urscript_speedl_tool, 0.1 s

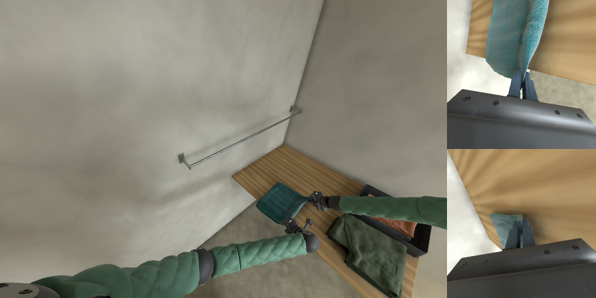R 559 897 597, -36 70 61, 45 71 -55, 7. L 359 896 437, -12 66 74, 45 70 -55, 6. Base. Head 9 37. Camera 1704, 0 61 79, 100 1 0

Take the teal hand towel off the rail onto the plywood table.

speedl(in_tool([-0.003, 0.001, -0.005, 0.00, 0.00, 0.00]), a=5) # right
rq_move(228) # right
speedl(in_tool([-0.002, 0.006, 0.003, 0.00, 0.00, 0.00]), a=5) # left
rq_move(227) # left
set_base([0.000, 0.000, 0.00])
set_head([0.00, 0.00])
